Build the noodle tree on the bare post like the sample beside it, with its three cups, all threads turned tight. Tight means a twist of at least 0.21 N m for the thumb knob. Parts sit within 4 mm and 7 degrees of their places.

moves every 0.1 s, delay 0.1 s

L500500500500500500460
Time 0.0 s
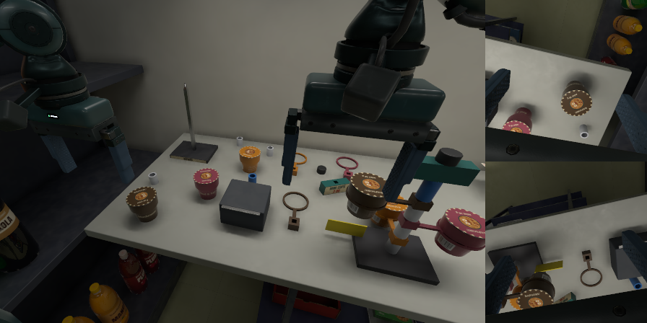C534 R528548303499600500403499524110e597507274 L437561327500600500403499524110e383507275 E514534

R504499497498505500500 L498503505498505500460
R510498492496513501500 L494508513494512501460
R516497488494521502500 L490512522491520503460
R520496484493527503500 L487515528489525505465
R522495483492529505500 L486517531489527507500
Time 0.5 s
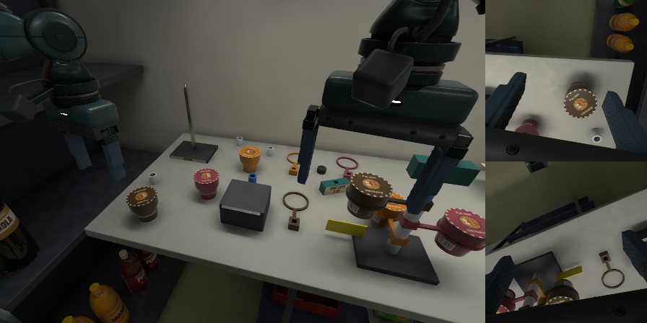C534 R534547299496600493411500546110e601507271 L433565334495599490411500545075e387506280 E514534

R522495483492530506500e527503474 L485517532490529508500
R521495484493530507500e527503470 L484517532491529509500
R519494484495529507500 L483517533492528510500
R520494484495529508500 L482517534494528511500
R520495485496530509500 L483516535495529512500
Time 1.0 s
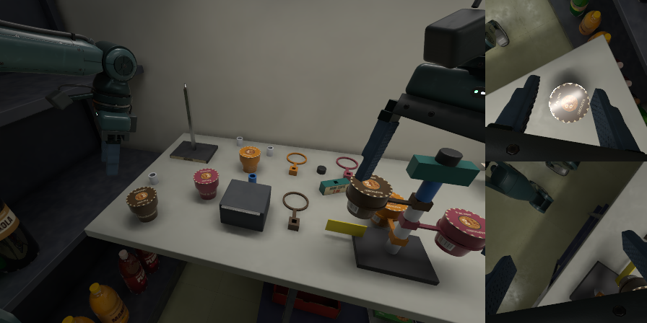C534 R545544290478597488451500587110e615509257 L424575352470593480446501584054e402505298 E514534

R521495487497530509500 L483516536496529513500
R521495489498529509500 L483516537497529513500
R522495493499529509500e518516459 L483516537499529513500e512516515
R524495498500530509500e515517459 L483515538501528514500e507516512
R525496503501530509500 L483515539503528513500
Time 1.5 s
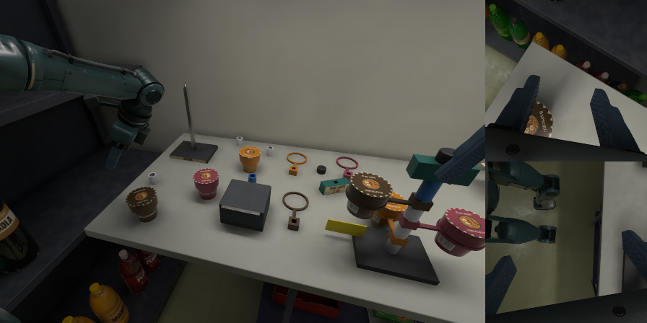C534 R557541285457590503506500600110e628518235 L415584372442581498497501600054e414511310 E514534

R527498508502529509500 L485515540504529513500
R529498514503529508500 L486515539505529513500
R530498519504529508500 L486514540506528513500
R532498522506529507500 L488513536507526511500
R534498524506530506500 L491511530506522508500
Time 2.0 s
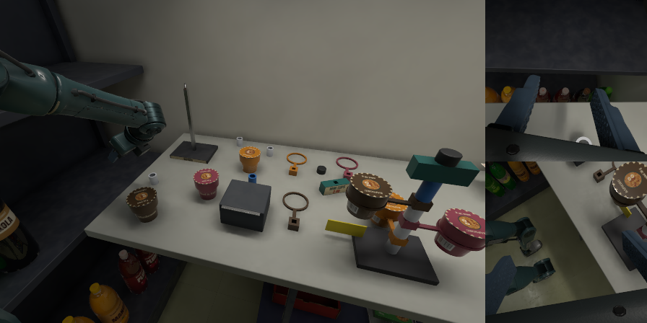C534 R573540292453581534560500580110e633530217 L407592393432564537548501588054e417517314 E514534

R534498525507530506500 L495506519505515505500
R535499525508529505500 L498502508
R537499524508530504500 L500500502
R537498524509530503500
R537498524510529502500
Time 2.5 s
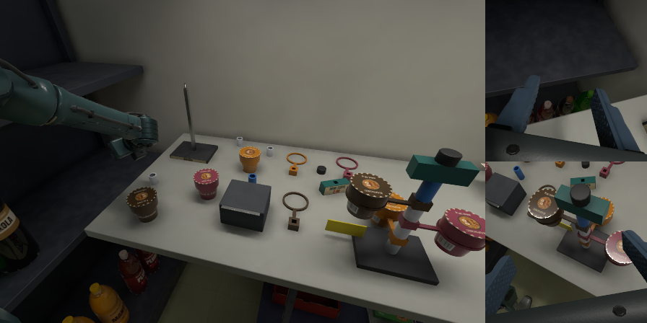C534 R593539306475570567594500535110e633537209 L405594400436557552563500577054e416520315 E514534

R538498523510530501500
R535498520509528501500
R528498516507522500500
R519498511505515499500
hold
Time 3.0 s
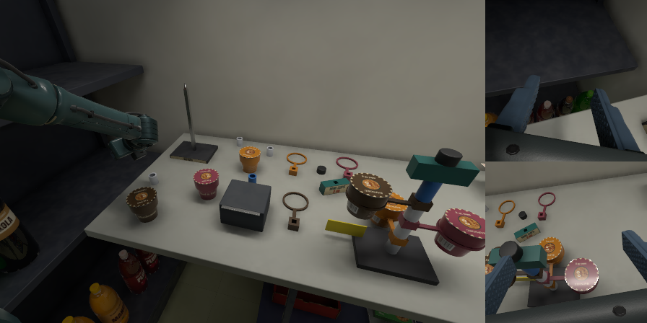C534 R611538317510558581599500487110e634538210 L405594400437557552563500577054e416520315 E514534

hold
hold
R500500500 B501499496
B505498485
B510496471
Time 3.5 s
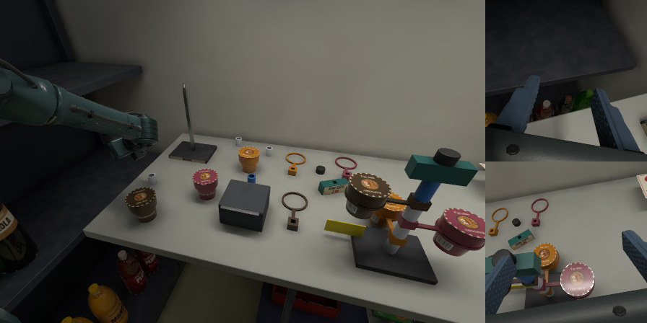C534 R612538317513557581599500484110e634538211 L405594400437557552563500578054e416520314 E514534

B515494458
B519493447
B521491437
B523490432
B524490430
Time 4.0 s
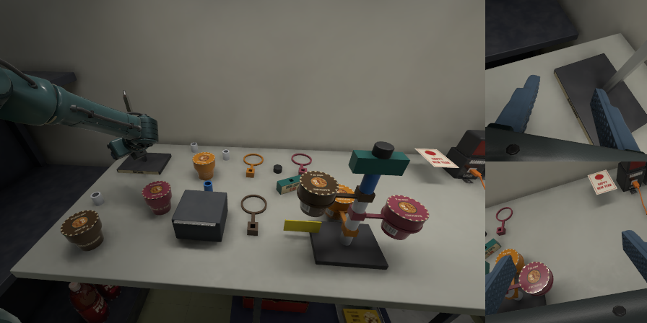C534 R612538317513557581599500484110e633538212 L405595400437557552563500578054e413520311 E514534

B524490429
B523490432
B520491440
B517492448
B513494459
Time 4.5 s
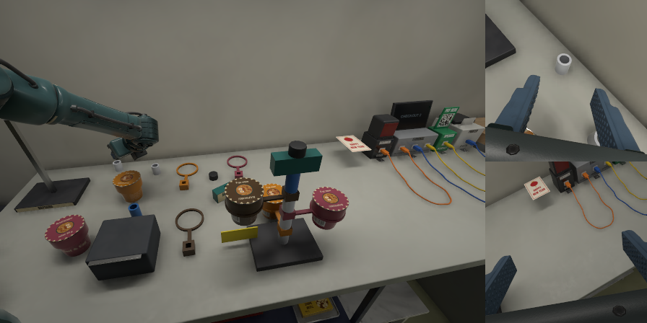C534 R612538317513557581599500484110e633538212 L405594400436557552563500578054e413520312 E514534

B509497473
B504499488
hold
hold
hold
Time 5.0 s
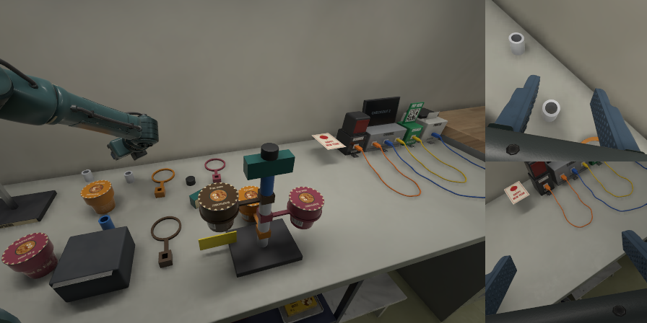C534 R612538317513557581599500484110e634538210 L405594400436557552563500578054e416520315 E514534

hold
hold
hold
L498487502502504503500e489498494
L496471504504509507500e482492488
L493452504506514511500e479481481
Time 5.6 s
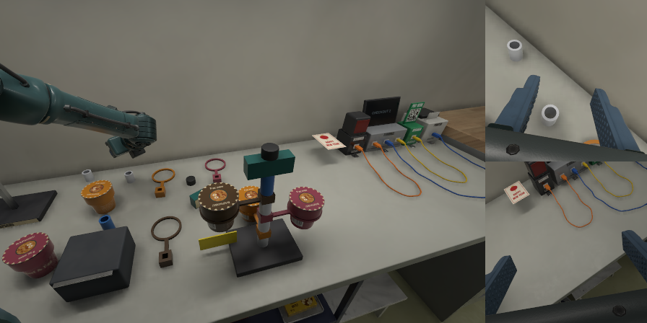C534 R612538317513557581599500484110e634538210 L404590401437554556567501575054e414519314 E514534

L492437502508517515500
L491432496510518516500
L489432490510518516500
L486435482510516516500
L485440475511514514500e459496448
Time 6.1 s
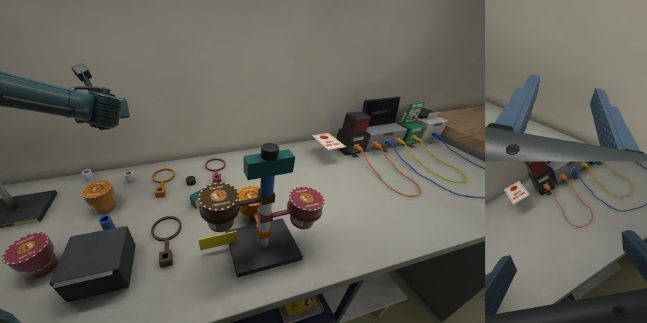C534 R612538317513557581599500484110e634538210 L399556398448527581585512551054e400507297 E514534

L486454473510511510500e457515452
L487466474509507507500e461525458
L487472475509505506500e471523463
L486477473510504503500e478517462
L485483471511503500500e485509463
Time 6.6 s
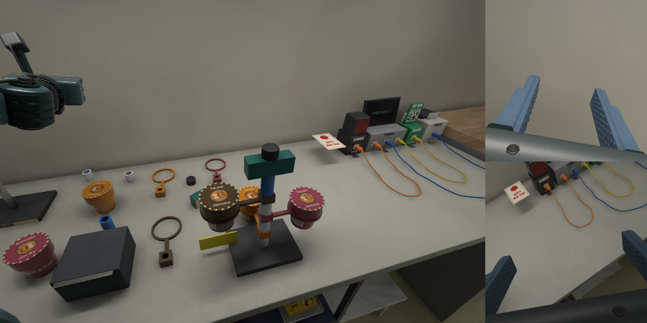C534 R612538317513557581599500484110e634538210 L392535383460504592590519539054e379513272 E514534

L484492473511501496500
L484505480510498491500
L488520491507496486500
L496535507502495481500
L504541520498495481500
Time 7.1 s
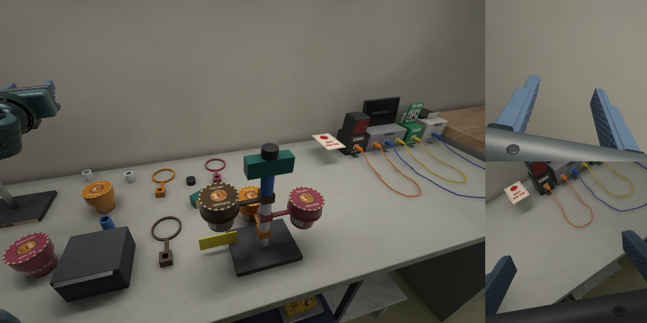C534 R612538317513557581599500484110e634538210 L386538374459495591591497541054e373519260 E514534

L510540525495495484500
L513537525492496487500e505582532
L517538527489495488500e519578539
L525538532486494489500e533567548
L529539533482493490500e545551554
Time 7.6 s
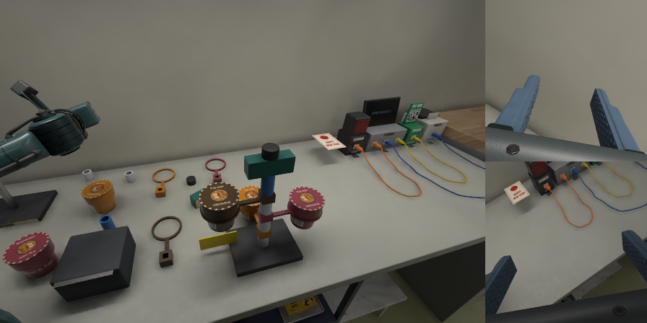C534 R612538317513557581599500484110e634538210 L393560388451520585583479553054e375556277 E514534

L527535529476488492500
L524526523473485495500
L517510514478486497500
L507502504486489499500
L501514500494494500500
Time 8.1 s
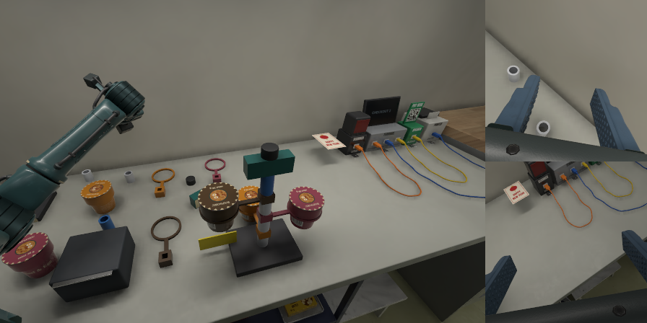C534 R612538317513557581599500484110e633537210 L404572400438556555565497576054e403570306 E514534

L499532500
L499543500
L500546500
L500546500500500500500
L500546500
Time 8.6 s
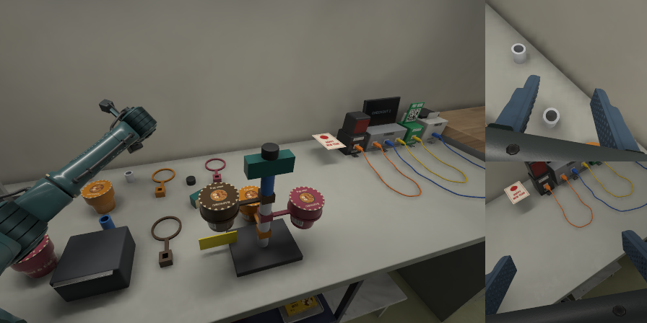C534 R612538317513557581599500484110e634538210 L404592400436557552563500578054e406575306 E514534

L500542500
L500534500
L500520500
hold
hold
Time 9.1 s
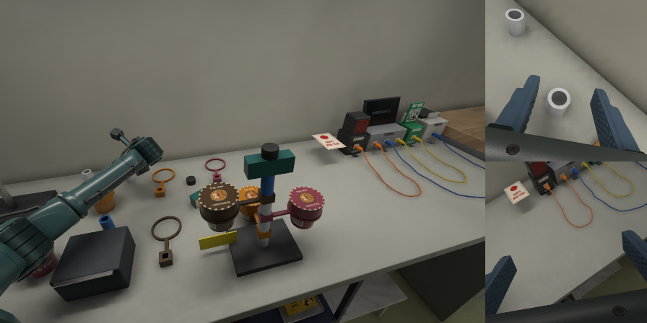C534 R612538317513557581599500484110e634538210 L404609400436557552563500578054e407581303 E514534

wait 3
L500499500
hold
hold
L499501500
L497508501
L495515502
L495519503
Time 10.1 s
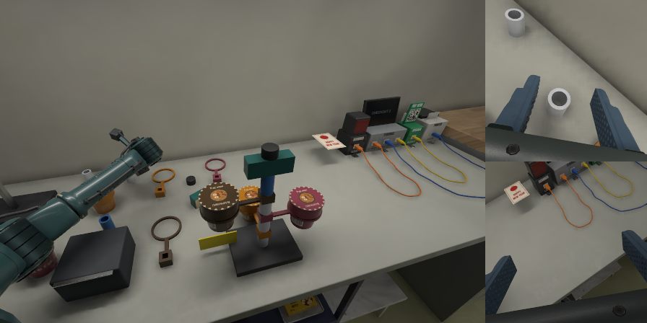C534 R612538317513557581599500484110e634538210 L404610400436557552563500578054e407582303 E514534

L495521503
L496519502
L498515501
L499509500
hold
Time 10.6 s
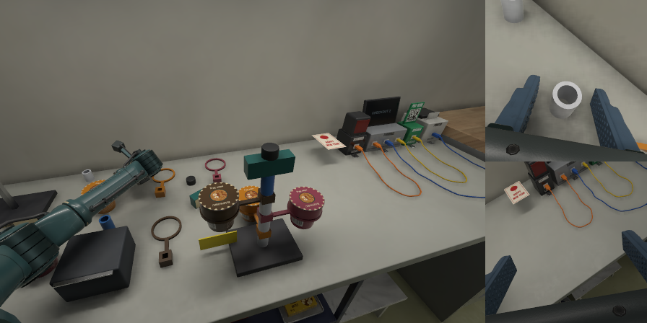C534 R612538317513557581599500484110e634538210 L401620401436557552563500577054e409584303 E514534

hold
hold
L500500500500499500460
L500500500500499500460
L501500500500500500460
hold
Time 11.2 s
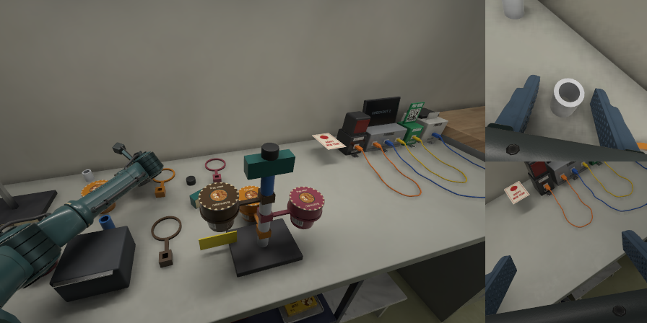C534 R612538317513557581599500484110e634538210 L401621401436557551563500578054e410584303 E514534

hold
hold
L499500500500500500460
L499500500500500500464
L500500500
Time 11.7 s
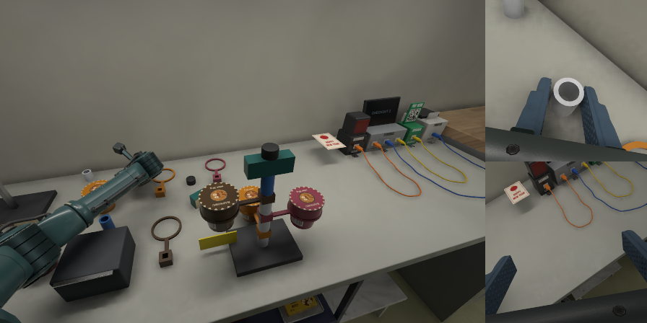C534 R612538317513557581599500484110e634538210 L401621401436557551563500578027e409584303 E514534

hold
L500492499
L499479497500499499500
L493468490501496499500
L486463479500493500500
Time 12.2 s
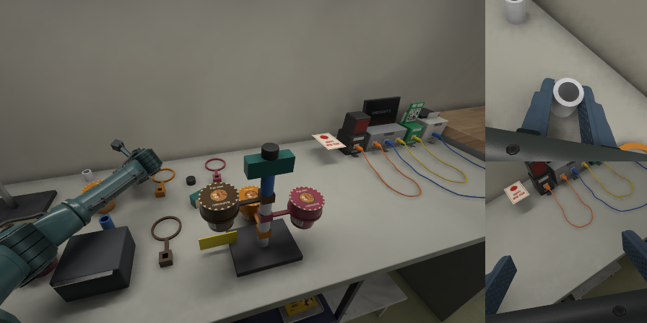C534 R612538317513557581599500484110e634538210 L401617400436558551562500578026e408583303 E514534

L482463470499490500500
L479463465499488500500
L477464463500487501500
L476463463500487501500
L475462466499486500500
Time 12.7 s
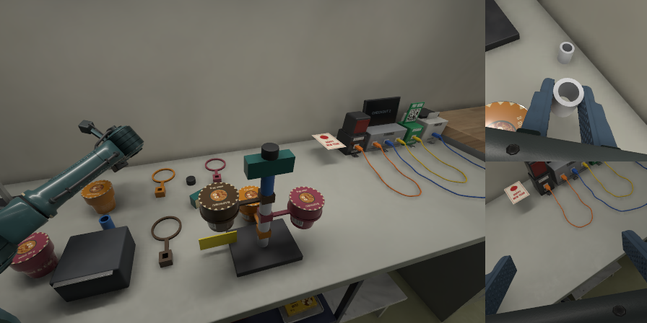C534 R612538317513557581599500484110e634538210 L391596384428557539547499588026e397577297 E514534

L472460471499486500500
L472462479499487500500
L473467486500488500500
L475469491500489500500e495478505
L473467496500488500500e493465506
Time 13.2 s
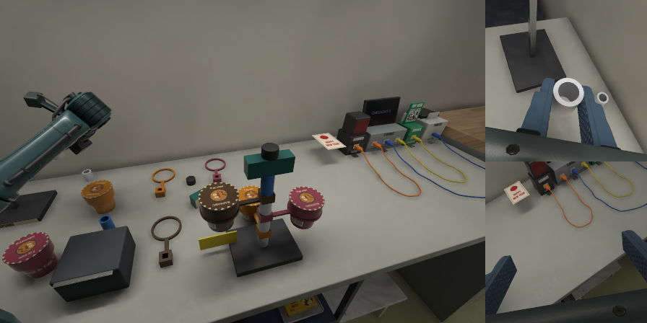C534 R612538317513557581599500484110e634538210 L377576371421558520524500597026e390568296 E514534

L467462499500487500500e496460509
L464460502500486500500e504467512
L464460504500487500500
L468464505500489500500
L474470505500490500500
